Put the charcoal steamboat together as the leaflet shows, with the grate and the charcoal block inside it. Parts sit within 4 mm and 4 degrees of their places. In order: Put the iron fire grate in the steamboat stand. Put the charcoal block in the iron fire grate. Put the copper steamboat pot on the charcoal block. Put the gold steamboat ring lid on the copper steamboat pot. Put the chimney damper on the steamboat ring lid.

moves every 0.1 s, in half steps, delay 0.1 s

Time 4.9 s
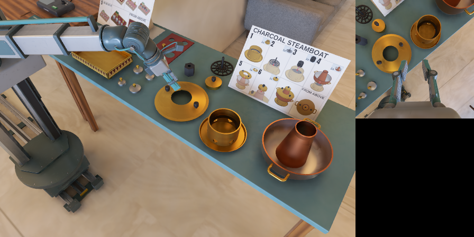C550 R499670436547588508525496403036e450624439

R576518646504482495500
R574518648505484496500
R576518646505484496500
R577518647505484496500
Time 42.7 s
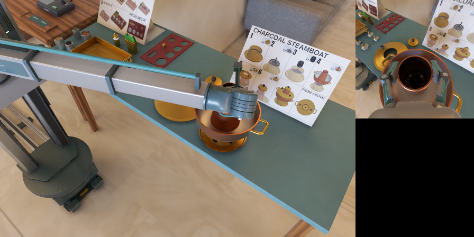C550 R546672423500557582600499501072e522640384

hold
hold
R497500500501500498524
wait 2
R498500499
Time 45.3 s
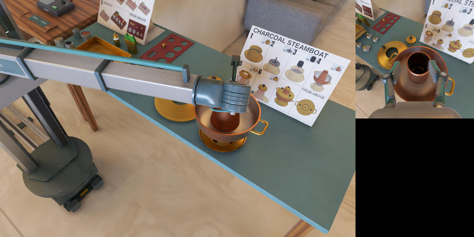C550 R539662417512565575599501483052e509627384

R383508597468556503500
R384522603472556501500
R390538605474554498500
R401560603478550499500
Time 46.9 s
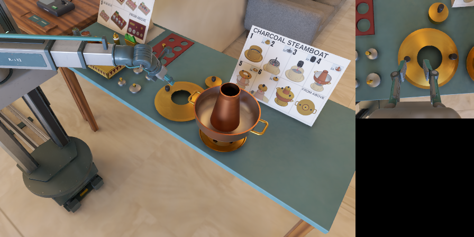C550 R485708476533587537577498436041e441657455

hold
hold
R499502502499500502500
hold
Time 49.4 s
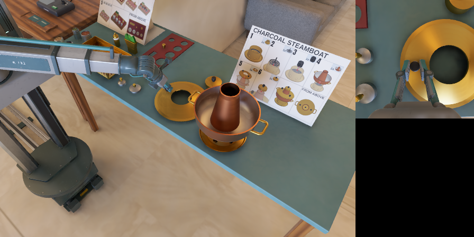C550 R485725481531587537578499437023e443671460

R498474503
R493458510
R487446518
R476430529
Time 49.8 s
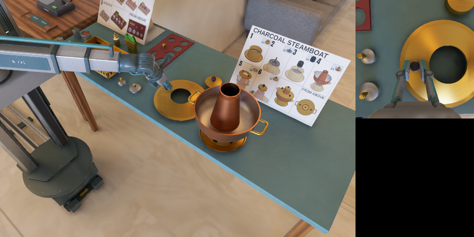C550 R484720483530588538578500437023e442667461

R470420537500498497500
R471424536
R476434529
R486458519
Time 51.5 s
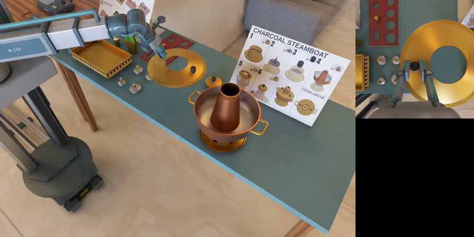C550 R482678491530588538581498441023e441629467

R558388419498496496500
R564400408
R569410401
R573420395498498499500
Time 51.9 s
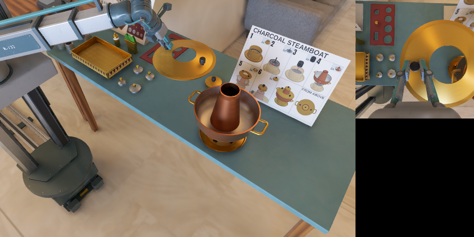C550 R491661479530588538582497443023e451615456

R577428390
R582442387
R586454385498498496500
R590470383
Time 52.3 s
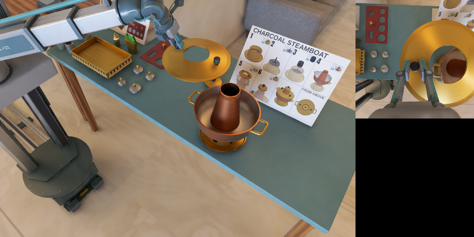C550 R502650462529588538582497443023e464606441

R593486382
R594502383
R595516389
R585526403
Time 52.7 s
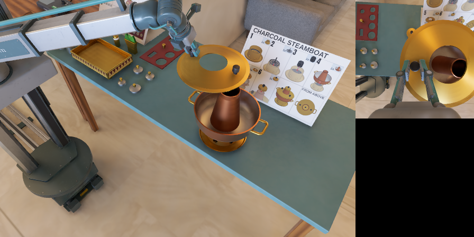C550 R517648444530588538583497444023e478605425

R569536421
R544548448
R523560472
R508572489
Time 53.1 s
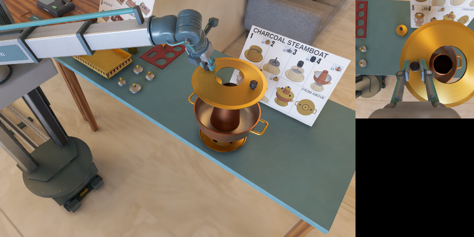C550 R527654433530587538583496444023e487611416

R502580497
R501586498
R498588499
R498582499
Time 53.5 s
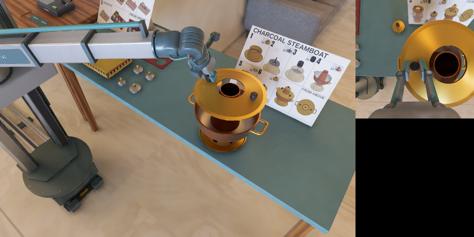C550 R528667432530587538583496444023e487623416

R498574499
R498556499
R500540500
R500522500
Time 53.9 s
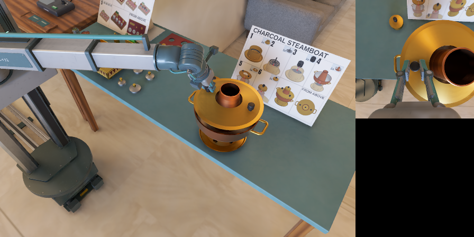C550 R528678432530588538583496444023e486632416

hold
hold
hold
hold
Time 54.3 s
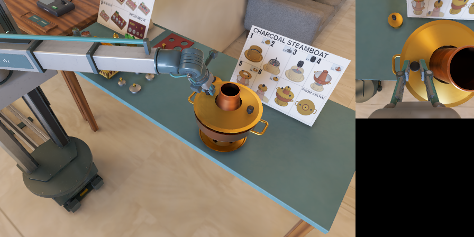C550 R528681432530588538583496444023e487633416

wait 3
R497496500
hold
hold
R498500499
R500504500
R500510500
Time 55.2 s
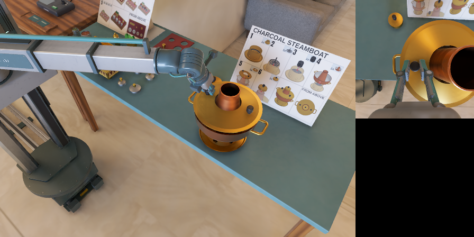C550 R528681432530588538583496444023e486633416

R500512500500502497500
R498514499
R498512499
R498512499
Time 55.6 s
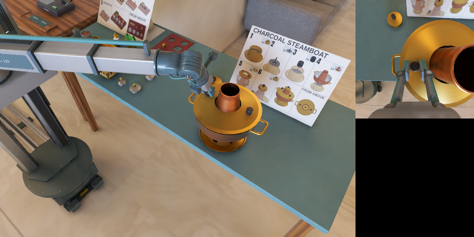C550 R528683432530587538582496443023e486635416

R500508500498500499500
hold
hold
hold
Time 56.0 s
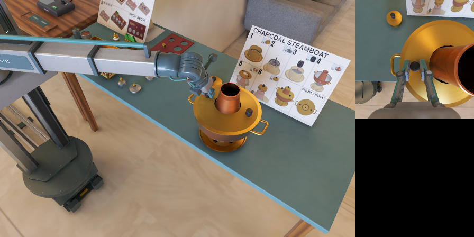C550 R528684432530587538582496443023e486636416

R498498499498500499513
R499500502500500500500
hold
hold
R500502500
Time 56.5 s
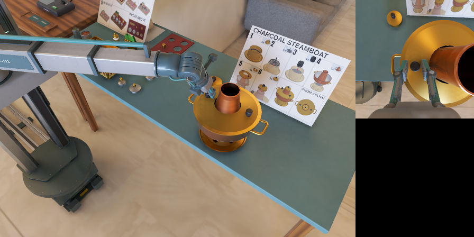C550 R528684432530587538582496443036e486636416

hold
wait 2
R498496499
R497476498
R497456498500500500506
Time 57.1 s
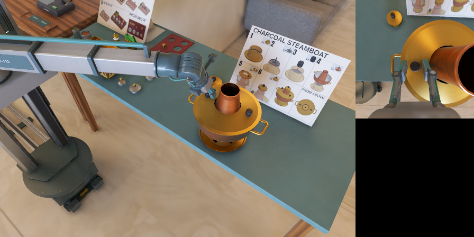C550 R527684432530587538582496443036e486636416

R497448500
R499454512500498500500
R503476540500494500500
R509498572500492503500
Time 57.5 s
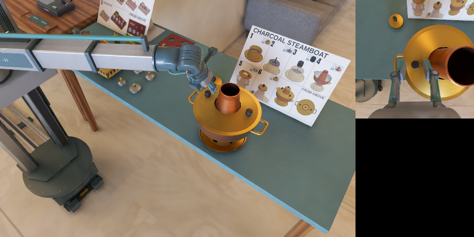C550 R527677433530587538583496444042e486630417

R514518605500490503500
R517532628501490506500
R518544640
R518554643499500504500
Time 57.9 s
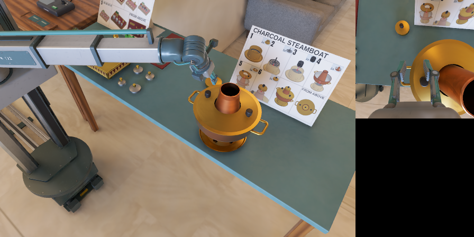C550 R529680450526588540585498448042e490633431

R517566638499520502500
R518578630500540500500
R517588625501554498500
R519594622502558497500
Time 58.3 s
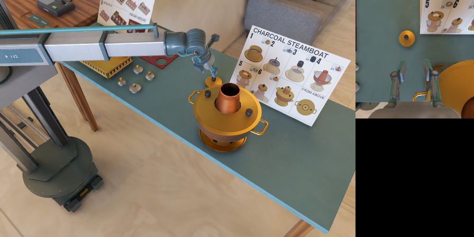C550 R532692471531588535577499436042e490642452

R523594620505556494500
R525592614506552495500
R523582597506542495500
R519568574505530496500
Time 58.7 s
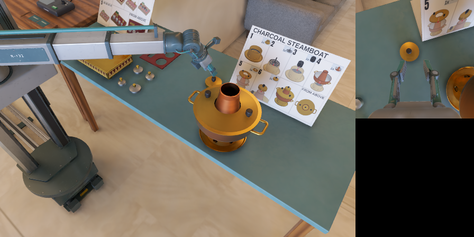C550 R536706488542587527556499417042e487655471

R511546546504518498500
R506524525
hold
R500504503
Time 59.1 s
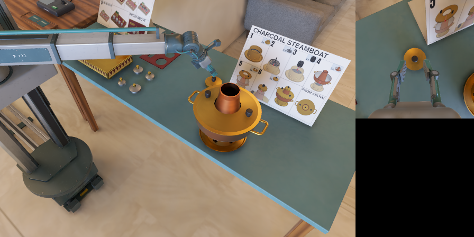C550 R538711494544586525549500413042e487661477

hold
hold
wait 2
R505520504
R512540507
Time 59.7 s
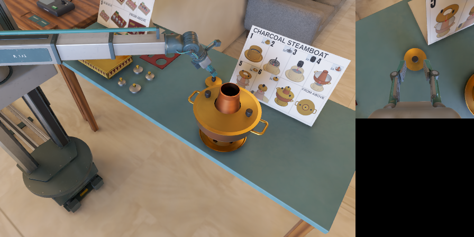C550 R538712494544586525549500413042e488661477

R516556509
R519560512501500498500
R516558509
R514554508
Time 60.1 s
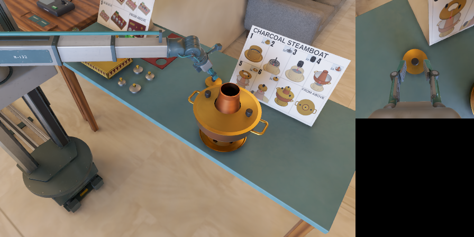C550 R540720496545586525549500413042e490669479

R511538506
hold
hold
R500502500500500500460
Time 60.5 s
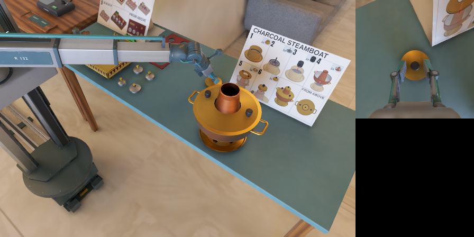C550 R541725496545586526549500413042e491673479

R500500500500500500460
R500500500500500500460
hold
R500500500500500500465
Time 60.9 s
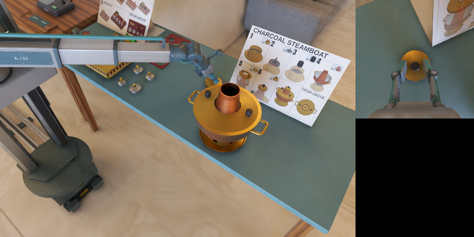C550 R541725496545586526549500413029e491673479

hold
hold
hold
hold
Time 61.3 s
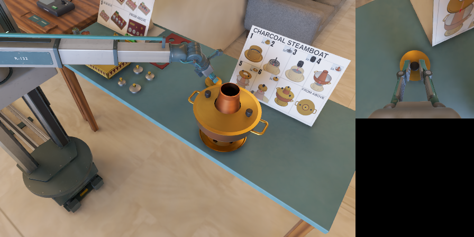C550 R541725496545586526549500413020e491673479

hold
R500478500
R501454498
R502420491
R500400483500502500500
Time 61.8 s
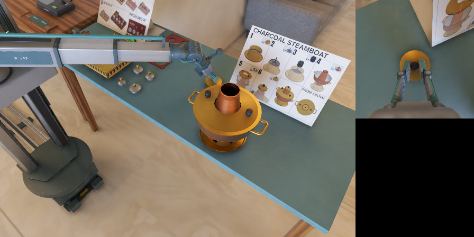C550 R542722496545586525549500413020e491669479

R502398471
R502412467
R502440474500502500500
hold
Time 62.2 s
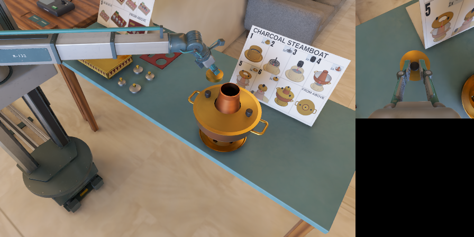C550 R542707492545586525548500412020e491657475

hold
R500496497
hold
hold
R500482483
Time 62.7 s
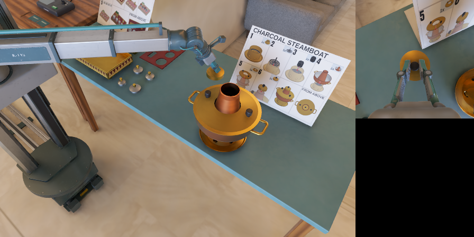C550 R542705491545586525548500412020e491655475

R499462464500502500500
R498434439500504500500
R497412420500506500500
R500396410500506500500
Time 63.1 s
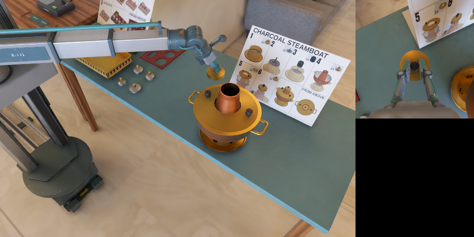C550 R542699486545586524547500412020e491648469

R499390404500508500500
R501384406500508500500
R501382406500508500500
R504378408500508500500
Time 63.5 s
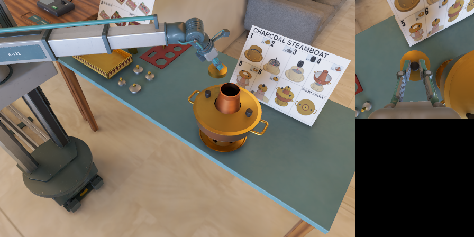C550 R542682471546586523543500410020e490633457

R507378408500508500500
R506382405500506500500
R508390399500506500500
R509406387500506500500
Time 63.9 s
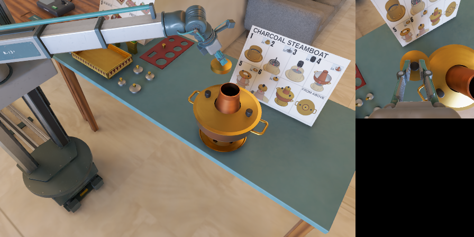C550 R542664457547586521540500408020e491617445

R512424374500506500500
R512452364500506500500
R512474357
R510496366
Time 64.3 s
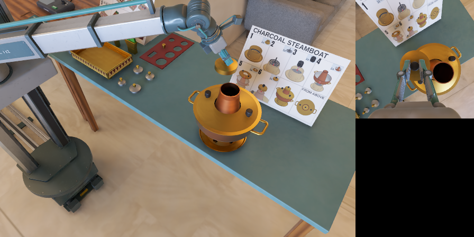C550 R544652438548586520537501407020e493608428

R509512384
R505524419498502499500
R503530452
R500524480
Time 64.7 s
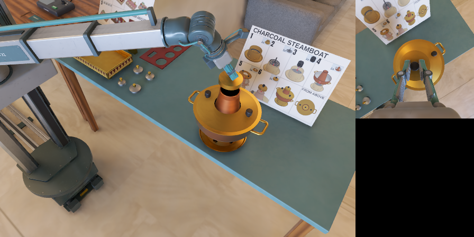C550 R545654421548586519536501407020e494611415

hold
hold
hold
hold
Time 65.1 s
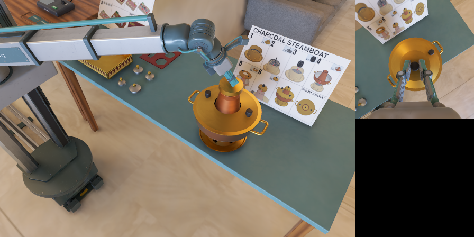C550 R545656419548586518536500407020e494612415

hold
R500500500
R500502500502500501500
R500508500
R500512500
R502514501502500501500
R502514501
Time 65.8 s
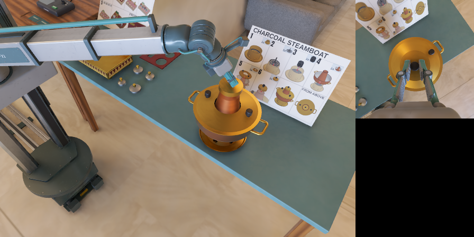C550 R545658419548586519536501407020e494614414

R500514500
R500516500
R500516500
R500516500
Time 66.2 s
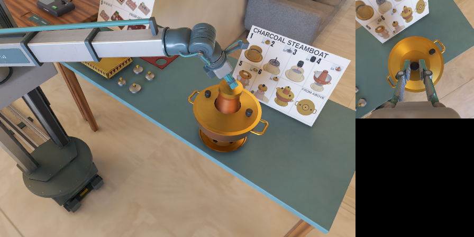C550 R545660419548586519536501407020e494616414

R500514500
R500512500
hold
hold
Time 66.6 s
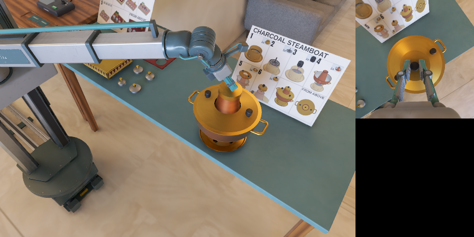C550 R545662420548586519536501407020e494617414

R500502500500500500516
hold
R500502500
hold
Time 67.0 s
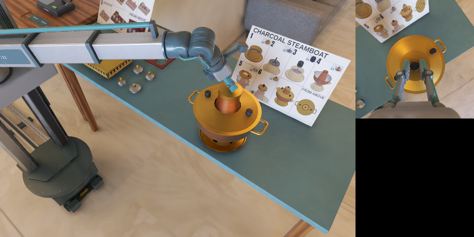C550 R545662419548586519536501407033e494618414

hold
hold
R498482499
R493464500500500500517
R476446502
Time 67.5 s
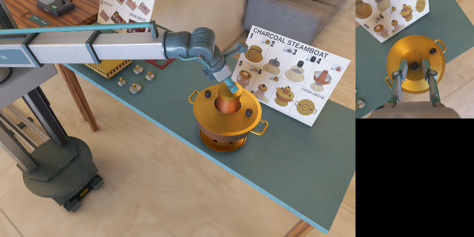C550 R545662419548586519536501407036e494616414

R455440504500500500540
R426442509500500500540
R405450514500500500540
R395456517500500500538
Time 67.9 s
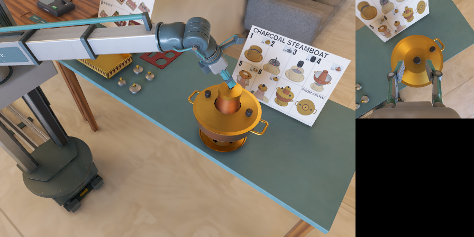C550 R538653420548586519536501407065e485608415

R398462516
R416470515
R437478511
R462488507
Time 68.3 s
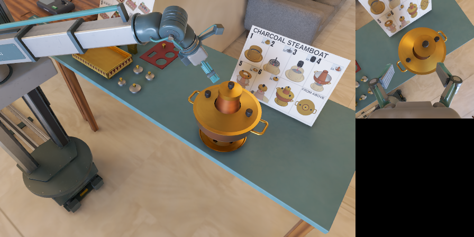C550 R523647423548586519535501406096e471604418

R480494503
hold
hold
hold
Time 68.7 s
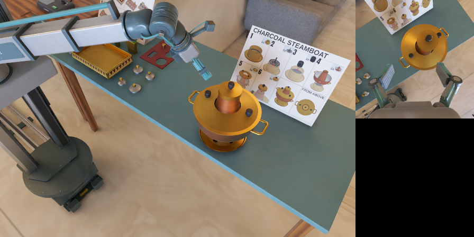C550 R520646423548586519535501407096e469604418

hold
hold
hold
hold
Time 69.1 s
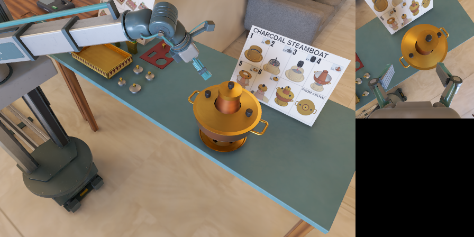C550 R520646423548586519536501407096e469604418

hold
hold
hold
